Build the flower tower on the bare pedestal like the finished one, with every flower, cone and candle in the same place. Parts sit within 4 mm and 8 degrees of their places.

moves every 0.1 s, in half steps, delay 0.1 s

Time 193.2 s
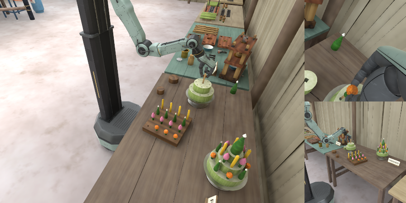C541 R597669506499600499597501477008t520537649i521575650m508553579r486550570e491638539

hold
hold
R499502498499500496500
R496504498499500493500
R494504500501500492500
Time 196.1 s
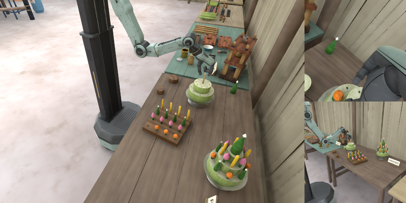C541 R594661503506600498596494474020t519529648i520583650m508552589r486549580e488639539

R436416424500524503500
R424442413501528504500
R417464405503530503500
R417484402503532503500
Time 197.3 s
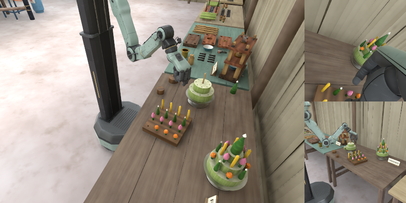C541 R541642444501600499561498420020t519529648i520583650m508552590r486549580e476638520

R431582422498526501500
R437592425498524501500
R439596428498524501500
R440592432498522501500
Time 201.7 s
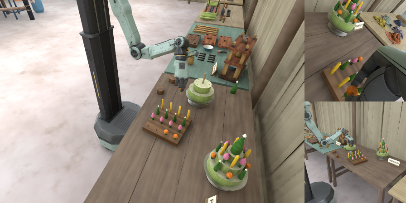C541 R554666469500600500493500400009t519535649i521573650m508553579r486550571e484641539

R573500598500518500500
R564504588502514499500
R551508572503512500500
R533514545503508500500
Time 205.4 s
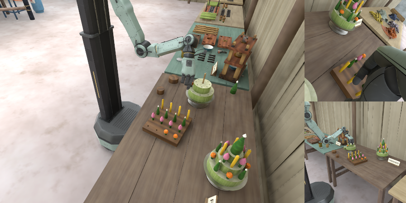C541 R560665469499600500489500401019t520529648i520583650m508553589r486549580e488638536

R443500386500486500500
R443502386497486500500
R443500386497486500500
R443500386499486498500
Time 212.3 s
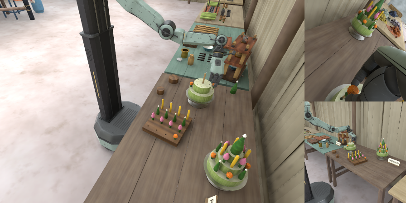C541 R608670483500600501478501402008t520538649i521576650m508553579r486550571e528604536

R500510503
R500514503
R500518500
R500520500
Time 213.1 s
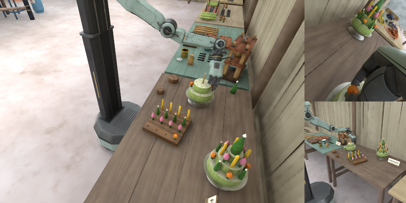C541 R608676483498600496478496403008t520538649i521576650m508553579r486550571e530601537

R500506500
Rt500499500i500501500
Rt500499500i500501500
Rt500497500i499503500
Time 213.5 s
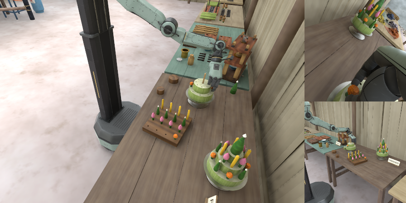C541 R608678483498600496478496403010t519536649i521578650m508553579r486550571e531600537

Rt500493500i499506500m500500502r500499503
Ri499505500r500498506
Ri500502500m500500502r500499506
Rm500500503r500499505
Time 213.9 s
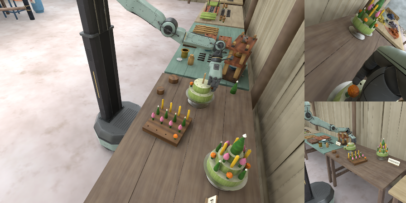C541 R608678483498600496478496403019t519530649i520583651m508553581r487549576e531600537

R500498500r500500503
R500488500m500500503r500500502
R499478498m500500503
R492464491r500500501
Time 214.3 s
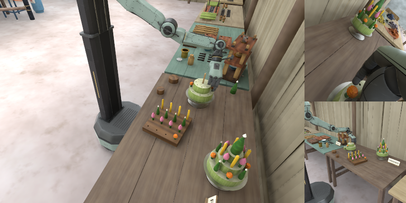C541 R608675483498600496478496403020t519529649i520583651m508553585r486549579e530602537

R487454482500498500500m499500503
R478456471500496500500m499500503
R462470451500492500500
R449482436501488502500m500500502
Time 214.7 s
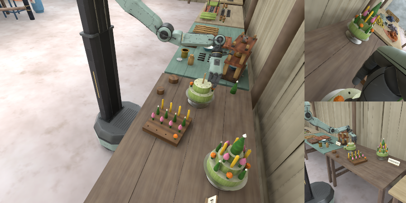C541 R604667478499600496480496402019t519529649i520583651m508553588r487549580e525608536

R436492418501486502500
R429498406502484499500
R425502401502484499500
R425500401500484500500
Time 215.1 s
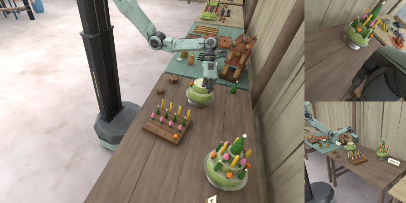C541 R589665460499600498492498400019t519529649i520583651m508552589r486549580e512620529

R424500404500484500500
R424500404500484500500
R423500400500484500500
R425500401500484500500
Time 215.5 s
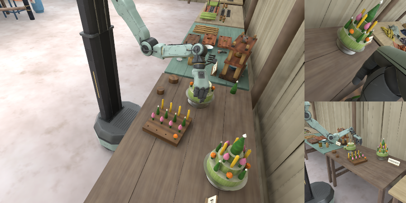C541 R572665439500600498505498400019t519529649i520583651m508553589r486549580e500626520

R425500401502484499500
R425502401502484499500
R424508404500484500500
R426518406500484500500
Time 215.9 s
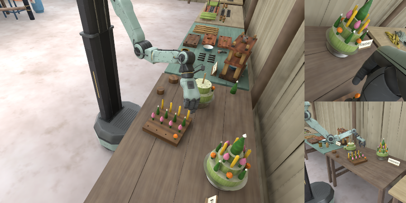C541 R555666417500600500518500402019t519529649i520583651m508553589r486549580e490627510

R435536414500484500500
R445554429499488498500
R464550454499492498500
R483534477
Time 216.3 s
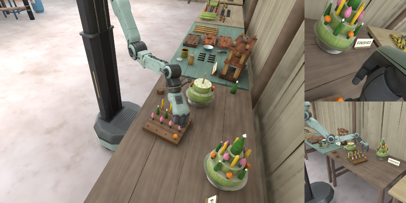C541 R540675399500600501528501404019t519529649i520583651m508553589r486549580e483624500

R495514491
R500504500
hold
hold
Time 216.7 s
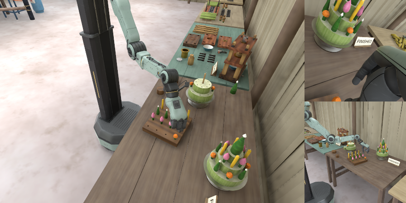C541 R539678398500600500529500404019t519529649i520583651m508553589r486549580e481623498

R501508502
R500520503
R500544503
R500564500
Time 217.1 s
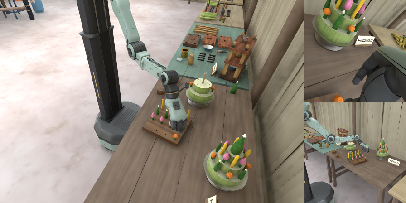C541 R539681398500600500529500404019t519529649i520583651m508553589r486549580e481623499

R500572500
R500568500t500503500i500496500
R500548500t500506500i500493500
R501526502t500506500i500493500
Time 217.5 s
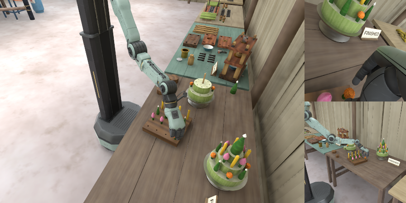C541 R539697398500600501529500404017t519531649i520581651m508553589r486549580e482622498

R500510500t500506500i501493500
Rt500505500i501493500
Rt500501499i500497499
Rt500505498i500494498m500500499r500500499
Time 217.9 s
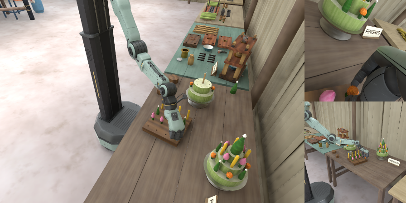C541 R539699398500600500529500404009t519535649i521574651m508553589r486549580e482621497

Rt501507498i501493498m500500496r500500496
Rt501508498
R501498502m500500496r500500496
R500492500t501507499i501494498m500500496r500500497
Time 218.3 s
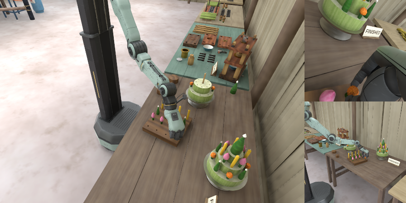C541 R539699398500600500529500404008t519536649i521574651m508553585r487549576e482621497

R500480500m500500496r500500497
R501452504500498500500m500500496r500501497
R507424512500496500500
R516412528501490502500
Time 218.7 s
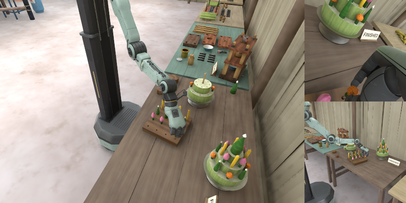C541 R539691398500600500530500405009t519536649i521574650m508553581r486549572e481623498

R525406542501486502500m500500498r500501498
R536416561501478502500
R549426579501470502500
R557450596501466502500
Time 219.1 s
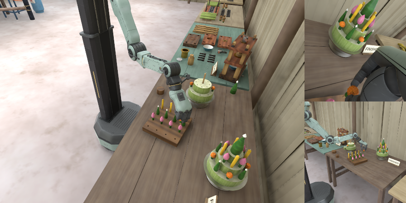C541 R546672409500600499543499410009t519536649i521574650m508553579r486550570e481627504

R564472603503464500500
R565490608503462500500
R565496608501462502500
R565500608501462502500
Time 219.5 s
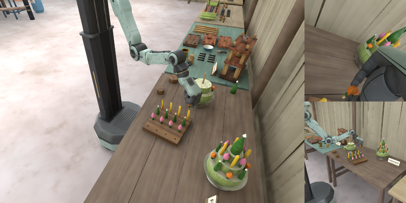C541 R562666435499600499568500427008t519536649i521574650m508553579r486551570e484633515

R565502608502462499500
R563502606502462499500
R562502605503462500500
R558504597503464500500
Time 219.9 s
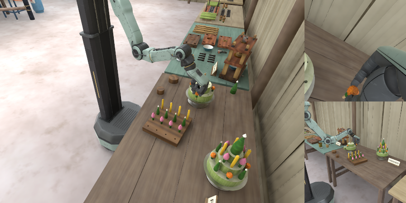C541 R575666455499600499584500446008t519536649i521574650m508553579r486551570e485635521

R550508584502470499500
R533514558502480499500
R519520531502488499500
R507516512
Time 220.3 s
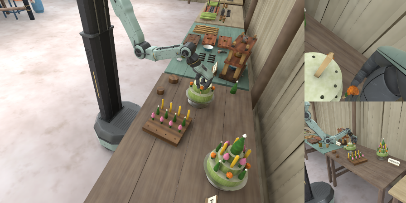C541 R585669471500600499593500465008t519536649i521574650m508553579r486551570e488635526

R503506503
hold
R500500500
hold
hold
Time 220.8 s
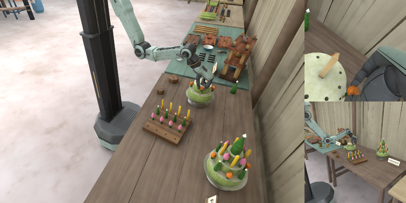C541 R585670471500600499594500465008t519536649i521574650m508553579r486551570e488635527

hold
R499500498
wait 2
R500502503501500502500
R501506504t502507498
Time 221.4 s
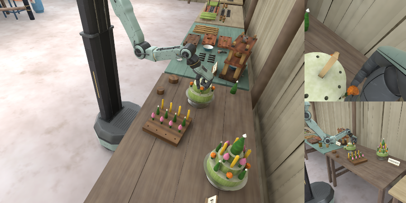C541 R585670471500600500594500465008t519536649i521574650m508553579r486551570e488635526

R501510504
R500514503
R500518500
R500520500
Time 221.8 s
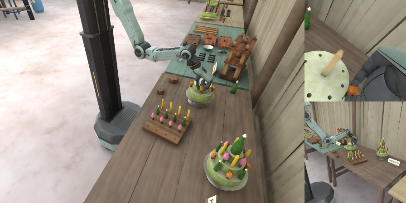C541 R585673472499600500594501465008t520536649i521574650m508553579r486551570e488636527

R500520500
R500518500t501505499i501495499
R500516500t500502500i500498500
R500510500t500499500i500501500
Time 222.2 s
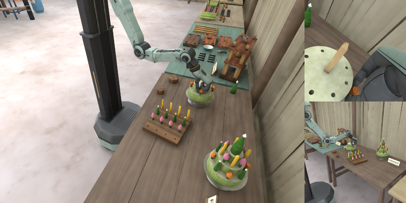C541 R585677472499600500594501465009t520536649i521574651m508553579r486551570e488636527

R500506500
Rt500499500
Rt500499500i500501500
Rt500497500i499503500
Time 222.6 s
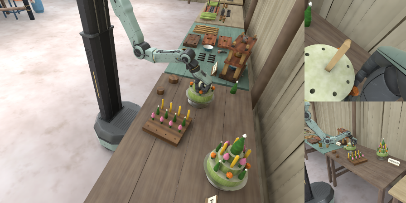C541 R585678472499600500594501465011t520534649i521576651m508553579r486551570e487636528

Rt500493500i499508500m500500502r500499503
Rt500495500m500498505r500499506
Rt499498500i499504500m500497505r500499507
Rm500498505r500499506
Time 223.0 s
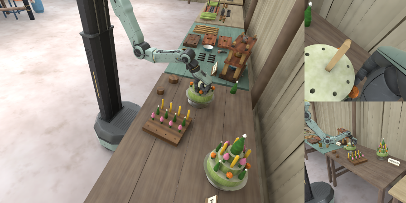C541 R585678472499600500594501465019t520529649i520583651m508552582r487549574e487636528

R498498501m500500503
R497486500m500500503r500499502
R496474495500502500500r500500501
R486466483500508500500m500501502r500500501
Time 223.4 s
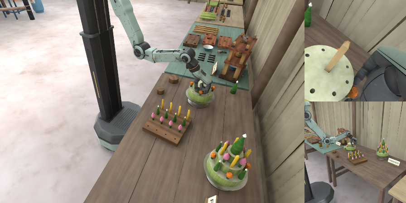C541 R585675472499600500593500464018t519529649i520583651m508550586r487548579e487636527

R467468467501514502500t500503500i500496500m500502503
R442480444500524500500t500502499i500497499
R422492427500534500500t501506499i501493499m500501500r500500499
R412498417500538500500t500502500i500497500m500501501r500500501
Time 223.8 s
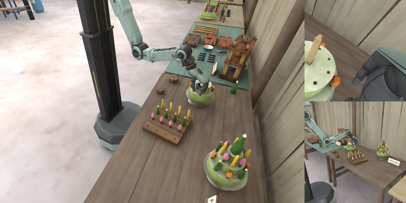C541 R573670460500600500585500448014t520532648i520579650m508552589r487548579e482638526

R410500411500538500500t500499500i500499500r500500501
R410502411500540500500t500504499i501495499m500500499r500500498
R411504413498540501500t500499500i500499500m499500500r500500499
R420518421498534501500t500503499i500497499m500500499r500500499
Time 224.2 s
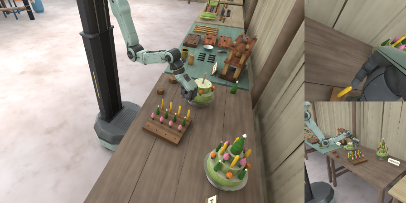C541 R555670444500600501569500427010t520535648i521576650m508552589r487548579e477639524

R433532433498530501500t500500501i500503501m500500501r500500501
R457536458498520501500i500502500r500500501
R479530478498510501500
R494516492
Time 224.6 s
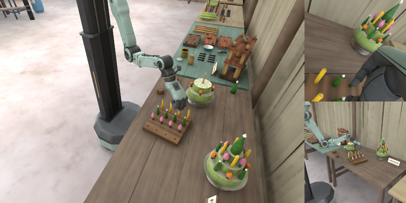C541 R542677431500600501554500416011t520535649i521577650m508552589r487548579e472640521

hold
hold
hold
hold
R500506500
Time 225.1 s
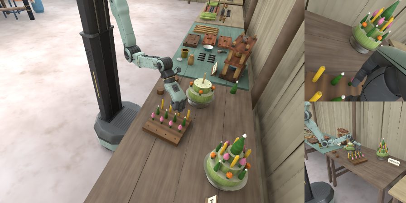C541 R541678431500600500553500415011t520535649i521577650m508552589r487548580e472640522

R500516500
R498532501
R498546501
R500554500
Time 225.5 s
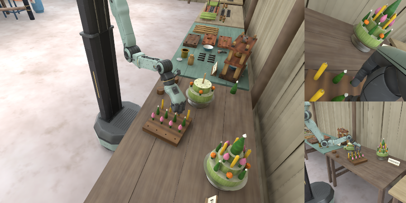C541 R541683431500600500553500415011t520535649i521577650m508552589r487548580e471640522

R500550500t500502500
R500536500t500506500i500496501
R500520500
Rt499505500i500495500
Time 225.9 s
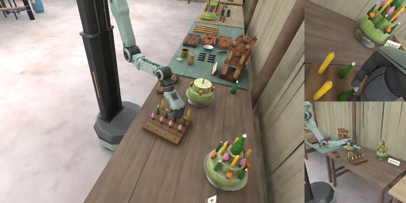C541 R541693431500600500553500415007t520538649i521576651m508552589r487548580e471641523

Rt500505500i501494500
Rt500505500i501493500
Rt500505500i501494500
Rt500503499i500496499
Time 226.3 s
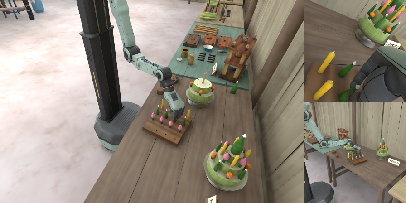C541 R541693431500600500553500415000t519543649i522570651m508552589r487548580e471641523

Rt501507497i501494497m500500497r500500498
Ri501493497m500500496r500500496
R500492500t501509498i502492498
R501478502i501492498m500500496r500500496
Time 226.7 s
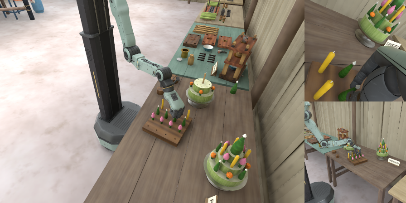C541 R541692431500600500553500415000t520544648i522569650m508552586r487548576e471641523

R501450502m500500496r500500497
R505422503m500500496r500500497
R520400512500502500500t500507498m500500496r500501497
R538390523
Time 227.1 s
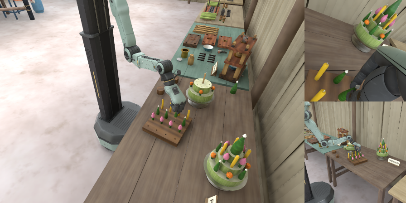C541 R542680432500600500553500415000t520545649i521569651m508553582r487549573e471640523

R555390534501502502500m500501497r500501498
R569398544501504502500
R578410555r500501498
R584424562500504500500
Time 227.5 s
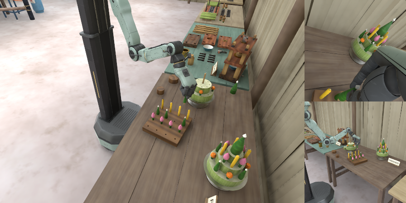C541 R555657440500600499551499414000t519545649i522569651m508554578r487550570e480636520

R588448570
R589472577501504502500
R585490582503506500500
R582496585502504499500
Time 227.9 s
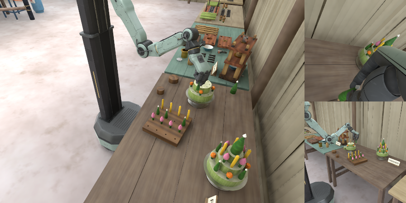C541 R577647458500600500547500412000t519545649i522569651m508554578r487550569e496630524

R579500588500504500500
R577500592500504500500
R574502597500504500500
R568504599502504499500
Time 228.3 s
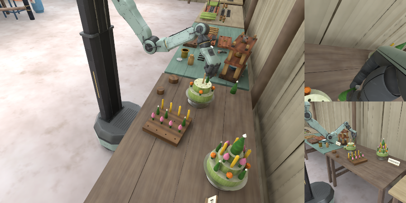C541 R595647478499600500544500410000t519545649i522569651m508554578r487550569e506626533

R557522593502504499500
R550544581
R534564555500502500500
R516572531
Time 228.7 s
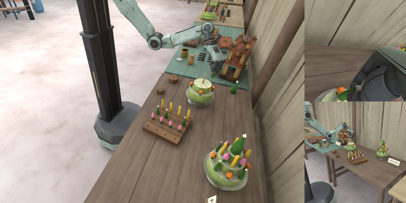C541 R606656495499600500542500409000t519545649i522569651m508554578r487550569e511625541

R505556512
R500530503
R500510500
R500504500
